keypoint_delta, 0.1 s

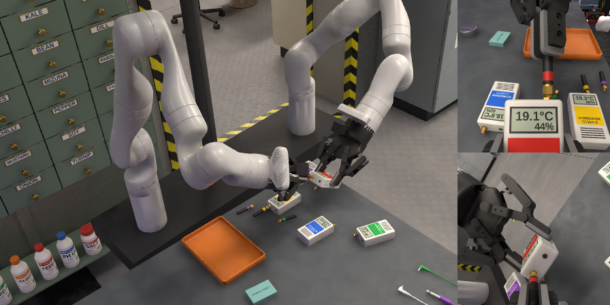R 83 826 989, 61 58 53, -4 70 -72, 8. L 164 873 1043, -62 57 -53, -65 0 76, 44. Camera 971, -6 60 80, 100 10 0

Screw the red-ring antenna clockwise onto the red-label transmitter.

R500500499504504492496496508 L500500500508500492495500508
